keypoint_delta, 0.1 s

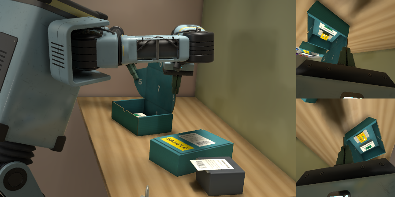R 135 458 1787, -3 98 20, -100 -1 -10, 2. L -20 477 2051, 49 80 -35, 57 1 82, 2. Base. Camera 1444, 2 27 96, 100 -7 0

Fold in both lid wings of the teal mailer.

R487500499505500498514500505 L489500480506501520517501525 B500500500
